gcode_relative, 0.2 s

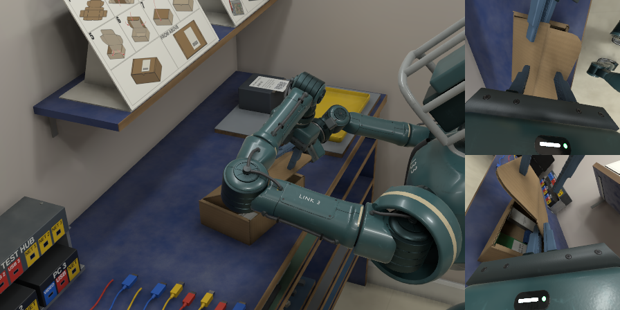R 507 -4 941, 18 97 -16, 51 5 86, 7. L 455 52 993, 34 0 -94, -94 -3 -34, 50. Base. Camera -375 1181 1851, 56 -64 -52, -77 -64 -4

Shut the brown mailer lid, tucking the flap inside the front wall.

T1 G91 G1 X0.0 Y0.0 Z0.0 A0.0 B0.0 C0.0 S4.0
T2 G91 G1 X5.3 Y-0.1 Z-22.2 A0.0 B0.0 C0.0 S50.2
